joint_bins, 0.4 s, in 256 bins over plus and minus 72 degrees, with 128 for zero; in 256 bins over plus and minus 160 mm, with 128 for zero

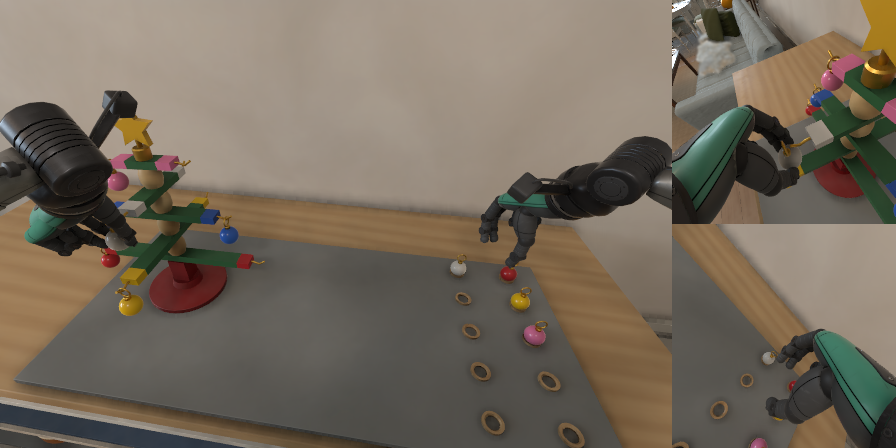R joints 56 82 -44 113 67 -63 33, 519 -359 185, 0 1 -100, 100 0 0, 48, tips 15 15 124, 24 78 126, 6 78 125, -10 40 66, -22 39 59. L joints 76 50 -58 111 39 -110 120, 562 250 230, 33 -15 -93, -32 -95 4, 27, tips 15 -23 124, 24 -65 126, 6 -65 126, -10 -43 56, -22 -42 52. Torso joints 221. Base. Head -9 28. Camera 158 -14 526, 80 -13 -59, -15 -99 2

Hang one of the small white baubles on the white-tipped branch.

128 128 128 128 128 128 128 128 128 128 128 128 128 128 128 128 128 128 128 128 128 128 128 128 124 126 122 125 131 126 32 128 128 128 128 128 128 128 128 128 128 128 128 128 128 128 128 128 128 128 128 128
